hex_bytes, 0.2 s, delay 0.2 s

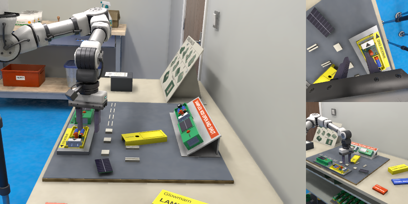R -185 440 970, 0 100 -1, -98 0 17, 45. Base. Camera 1346, 2 33 94, 100 -5 0

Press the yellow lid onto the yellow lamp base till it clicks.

66568E8027F47F5B295F8800800800
